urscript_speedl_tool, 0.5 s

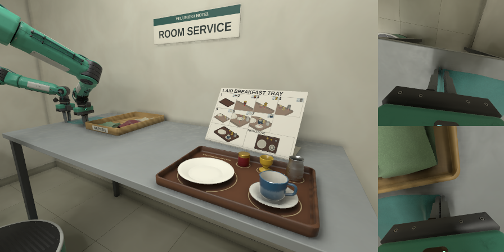R -681 322 1264, 1 100 2, -52 3 -86, 2. L -871 322 1378, 0 100 -1, 51 1 86, 15. Base. Camera 335, 0 25 97, 100 0 0

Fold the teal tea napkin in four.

speedl(in_tool([0.000, 0.000, 0.000, 0.00, 0.00, 0.00]), a=5) # right
rq_move(255) # right
speedl(in_tool([0.000, 0.011, 0.000, -0.01, 0.00, 0.00]), a=5) # left
rq_move(238) # left
set_base([0.000, 0.000, 0.000])
